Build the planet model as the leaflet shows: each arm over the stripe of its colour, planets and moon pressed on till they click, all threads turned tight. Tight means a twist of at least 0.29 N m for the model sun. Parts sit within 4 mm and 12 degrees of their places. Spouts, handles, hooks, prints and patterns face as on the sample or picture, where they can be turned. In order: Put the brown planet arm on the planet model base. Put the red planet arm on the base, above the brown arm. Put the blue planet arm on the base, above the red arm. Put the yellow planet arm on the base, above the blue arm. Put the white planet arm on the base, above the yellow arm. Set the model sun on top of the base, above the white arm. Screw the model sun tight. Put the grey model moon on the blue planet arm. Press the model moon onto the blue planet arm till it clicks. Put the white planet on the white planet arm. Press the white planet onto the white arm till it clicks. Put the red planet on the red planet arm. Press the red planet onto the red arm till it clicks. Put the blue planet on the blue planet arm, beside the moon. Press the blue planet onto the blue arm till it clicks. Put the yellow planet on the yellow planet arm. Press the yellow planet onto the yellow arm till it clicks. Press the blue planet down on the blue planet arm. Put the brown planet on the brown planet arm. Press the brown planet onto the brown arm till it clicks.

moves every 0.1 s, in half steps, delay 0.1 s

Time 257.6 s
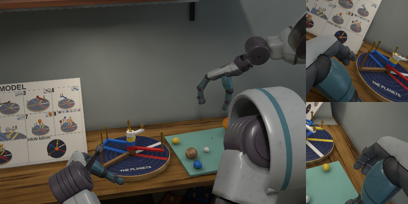C524 R555653585486598486414495551072t521512653i534604655m509604655e696583563 L456666493551561560573505432119t521514652i530370654m506370654e508702372

R573558524521482482500t500499500i500499500m500499500e535508487
R553564516517486486500t500502500i500499500m500498500
R529542509509492491500t500500499m500500499
Rt500501500m500501500
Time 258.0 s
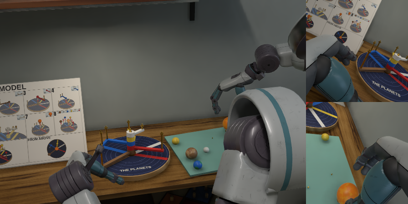C524 R570665589499600500408499540068t521514653i534602655m509602655e704585560 L456666493551561560573505432119t521514652i530370654m506370654e508702372

Rt500499500m500501500
hold
R500500500
hold
R500514500
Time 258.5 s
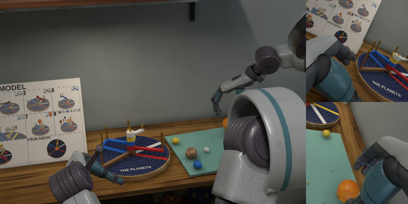C524 R570665590500600500408500539069t521514653i534602655m509603654e704586560 L456666492551561560573505432119t521514652i530370654m506370654e508702372

R500536500
R500550500
R499548502e492520507
R499532502
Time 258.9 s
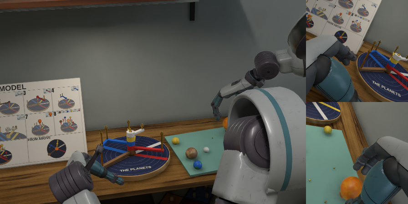C524 R570672590500600500408500539069t521513653i534602655m509603654e704590561 L456666492551561560573505432119t521514652i530370654m506370654e508702372

R500514500
R501504498
hold
hold
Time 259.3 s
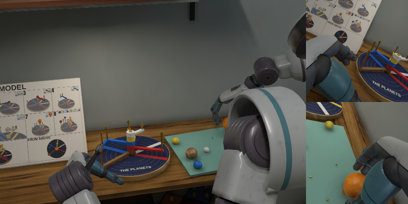C524 R570676590500600500408500539069t521513653i534602655m509603654e703591562 L456666493551561560573505432119t521514652i530370654m506370654e508702372

Rt500504500i500497500m500497500
Rt500505500i500495500m500495500
Rt500505500i500495500m500495500
Rt500504500i500495500m500495500
Rt500504500i500495500m500495500
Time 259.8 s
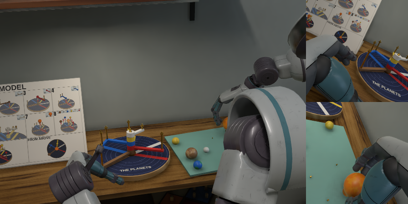C524 R570676590500600500408500539060t521518653i534597655m509598654e703591562 L456666493551561560573505432119t521514652i530370654m506370654e508702372

Rt500504500i500494500m500495500
Rt500504500i500494500m500495500
Rt500501500i500499500m500499500
Rt500507499i500497499m500498499
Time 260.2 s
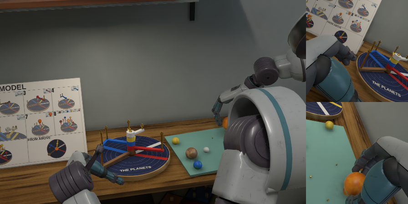C524 R570676590500600500408500539052t521520653i534592655m509593655e703591562 L456666493551561560573505432119t521514652i530370654m506370654e508702372

Rt501515498i499494498m500495498
Rt501518497i499491498m500492498
hold
R498488499500498500500t501518497i499490499m500491498
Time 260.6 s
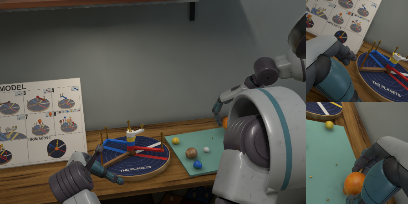C524 R570676590500600500408500539050t521522653i534591654m509592654e703591562 L456666493551561560573505432119t521514652i530370654m506370654e508702372

R491466500500496500500
R473444494500490500500
R449430481500484500500e460466510
R431428471501480498500e444464515
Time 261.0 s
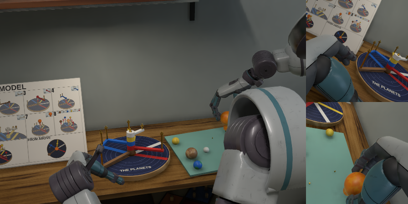C524 R566668589500600500406500534049t521522653i534591655m509592654e702589562 L456666493551561560573505432119t521514652i530370654m506370654e508702372

R420434467501478498500e436470517
R417444464498476499500e431476517
R415444464499478502500e425478516
R413452463500478500500e422488517
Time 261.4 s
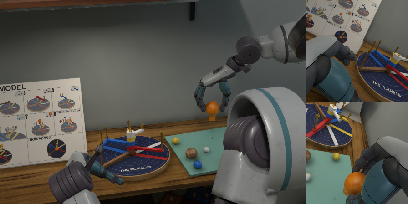C524 R549654582500600500402500518049t521522653i534591655m509592654e688582565 L456666493551561560573505432119t521514652i530370654m506370654e508702372

R410460460500478500500e418498516
R408466461499478502500e413498514
R408472461500478500500e407500511
R406472460500478500500e407502508
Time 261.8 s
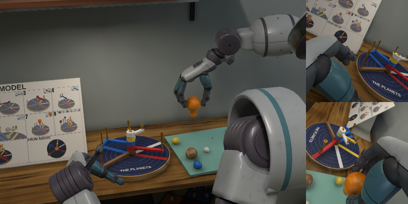C524 R530646574500600500400500501049t521522653i534591655m509592654e671580569 L456666493551561560573505432119t521514652i530370654m506370654e508702372

R405478457499478502500e401508505
R402482458501478503500e406510501
R402490458502478501500t503518497e399514497
R402490458500478500500e399518492
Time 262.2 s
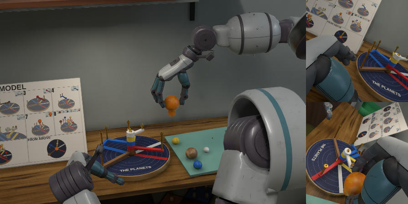C524 R509641565500600500401500485049t521522653i534591655m509592654e650581570 L456666493551561560573505432119t521514652i530370654m506370654e508702372

R402494458499478502500e397524489
R404502459500478500500e398524482
R404504459502478501500e396522477
R409516461502478501500e403530474
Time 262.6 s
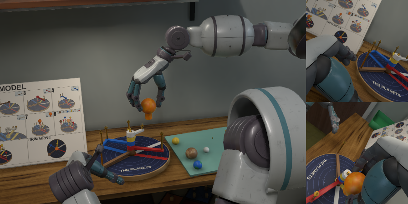C524 R488640556501600500405501468049t522522653i534591655m509592654e627585567 L456666493551561560573505432119t521514652i530370654m506370654e508702372

R423522466501482503500e418532475
R448522478499488502500e444522481
R480510491e477510492
hold
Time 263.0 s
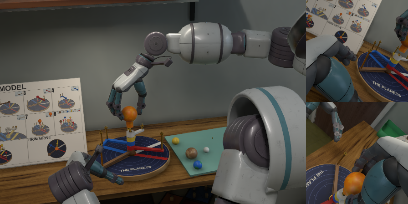C524 R473644549500600499410500457049t522522653i534591655m509592654e608591562 L455666493551561560573505432119t521514652i530370654m506370654e508701372

hold
hold
R498500499
Rt500518497m500492498
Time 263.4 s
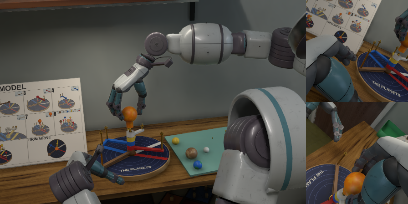C524 R474644550500600500409500457049t522522653i534591655m509592654e608592562 L456666493551561560573505432119t521514652i530370654m506370654e508702372

R498500499
hold
hold
R502508501
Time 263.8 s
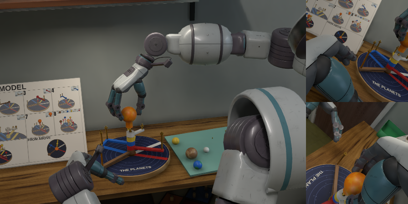C524 R474645549500600500409500458049t521522653i534591655m509592654e608592562 L456666493551561560573505432119t521514652i530370654m506370654e508702372

R502516501
R502518501
R502512501
R502510501
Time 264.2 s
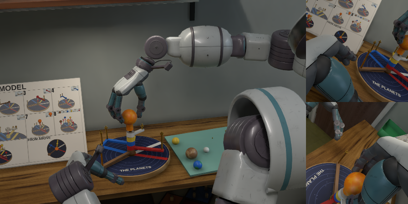C524 R474648550500600500409500458049t521522653i534591655m509592654e608594562 L456666493551561560573505432119t521514652i530370654m506370654e508702372

R500510500500504500500
R498506499500528500500
R498500499502554501500e524426497 Le500500500
R498500499502566501500
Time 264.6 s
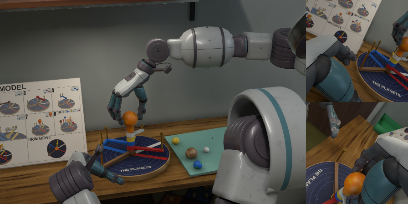C524 R474649550500600500404500471049t522521653i534590655m509591654e610592562 L456666493551561560573505432119t521514652i530370654m506370654e508702372

R498500499500566500500e512422486
R498498499499562502500e505460491
R499498502499564502500e497490496
R498498499500568500500t503519497e487518499
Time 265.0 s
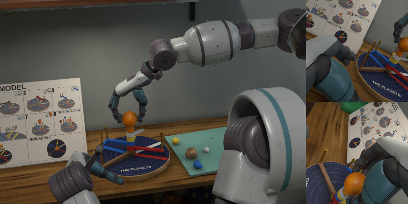C524 R474649550500600500402500518049t521521653i534590655m509592654e612577560 L456666492551561560573505432119t521514652i530370654m506370654e508702372

R498498499502572501500e475540500
R498496499502580501500e459562496 Le499504502
R498496499500588500500e442542482 Le501502503
R496496498501590498500
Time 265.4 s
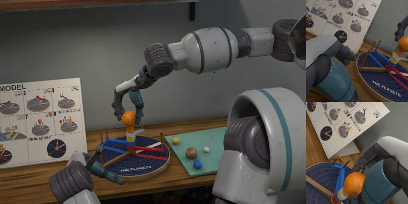C524 R474649550500600499421500562049t521522653i534590655m509592654e608585560 L456666493551561560573505432119t521514652i530370654m506370654e508702372

R496496498501584498500
R497496496503554499500
R499496497
hold
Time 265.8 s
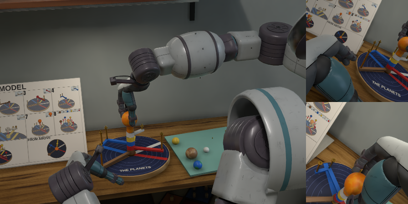C524 R474649550499600500467500594049t520522653i534590655m509592654e595586554 L456666493551561560573505432119t521514652i530370654m506370654e508702372

hold
R498498499t503514498i499493499m500494499
R498500499t501505500i500498500m500498500e499512502
Rt500499500i500501500m500501500e496518503
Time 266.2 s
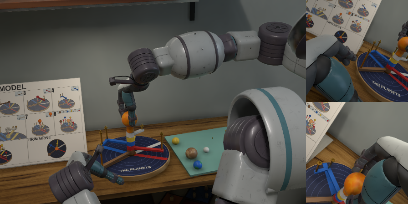C524 R474649550500600500467499594049t521521653i534590655m509592654e595586554 L456666493551561560573505432119t521514652i530370654m506370654e508702372

R498502499498500499500
Ri500501500m500501500
R501498498t500499500i500501500
R503474499t500497500i500503500m500503500e504500502
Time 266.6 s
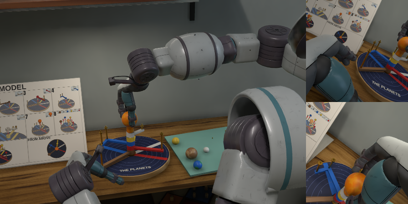C524 R473649550500600500467500594053t521520653i534592655m509594655e594588554 L456666493551561560573505432119t521514652i530370654m506370654e508702372

R505454498t500494500i500508500m500507500e502494501
R504464497t500496500
R501486498501500498500t501499500m500503500
hold
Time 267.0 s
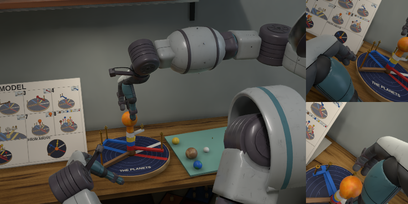C524 R474642549500600500467500594064t521515653i534599655m509600655e595587554 L456666493551561560573506432119t521514652i530370654m506370654e508701372

hold
hold
hold
R502498501
R504498502
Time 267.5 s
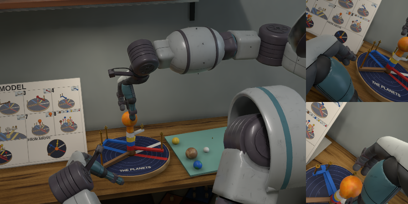C524 R474642549501600500467500594064t521516653i534600655m509601655e594587554 L456666493551561560573505432119t521514652i530370654m506370654e508701372

hold
hold
hold
R500500500500486500500t500505500i500496500m500496500
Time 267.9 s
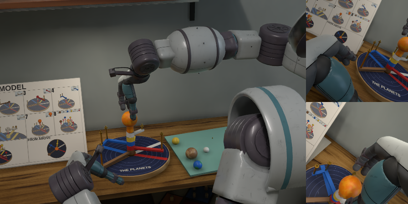C524 R475642550501600500467500594064t521516653i534600655m509601655e595587554 L456666493551561560573505432119t521514652i530370654m506370654e508701372

R500498500500468500500t500508500i500492500m500493500
R502498501500442500500t500511500i500490500m500490500e550510530
R501500503500420500500t500504500m500494500
R503500504499408502500t500503500i499495500m500494500e564534537
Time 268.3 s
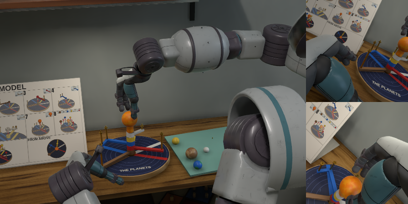C524 R474642549501600500452500588053t522521653i534594655m509595655e600588557 L456666492551561560573505432119t521514652i530370654m506370654e508702372

R501498503497408501500t500503500m500497500e557522529
R502500501497414501500t500501499i500498499e543488517
R499498502499420502500t500508499i500496499m500496499e531488510
R499500502499426502500t500501500i500501500m500499500
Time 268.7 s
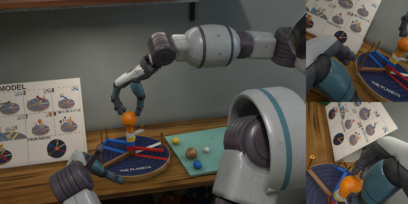C524 R474642550502600501406501533041t522527653i533587655m509588655e611590563 L456666493551561560573506432119t521514652i530370654m506370654e508702372

R499500502497428501500m500501500e497554505
R500502504496428500500i500502500
R499500502497426501500m500501500
R498502499498424499500
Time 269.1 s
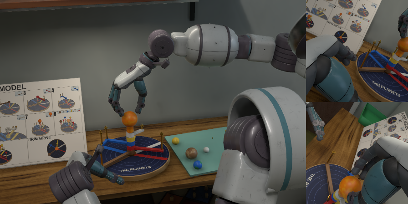C524 R474642550500600501402501480039t522528653i533588655m509588655e611598564 L456666493551561560573505432119t521514652i530370654m506370654e508702372

R498502499498440499500e454528479
R498502499498470499500
hold
hold
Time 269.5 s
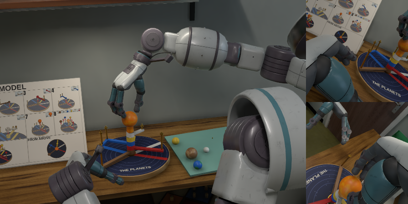C524 R474642550500600500418500442039t522528653i533588654m509588655e603606560 L456666493551561560573505432119t521514652i530370654m506370654e508702372

R500498500500500500500
R500500500
hold
R500506500500508500500
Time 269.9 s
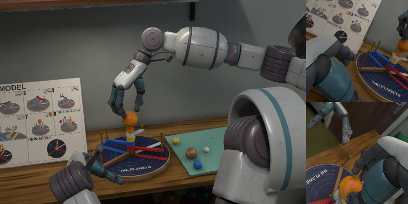C524 R474642550500600500419500442039t522528653i533588654m509588655e603606560 L456666493551561560573505432119t521514652i530370654m506370654e508702372

R500514500500522500500e522484510
R500516500500540500500e537470516
R501508498500558500500e543458517
R503504499500568500500e541446513
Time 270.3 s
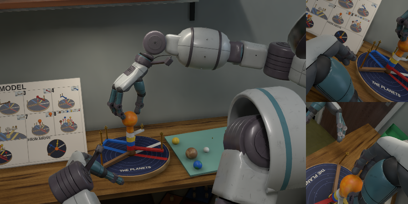C524 R474644550500600500410500456040t521528653i534588655m509588655e607602562 L456666493551561560573505432119t521514652i530370654m506370654e508702372

R501502498500570500500i500499500
R501502498499570502500t500502500
R501502498501570503500m500498500e505476498 Le501500498
R502502501502572501500i500498500e491522500
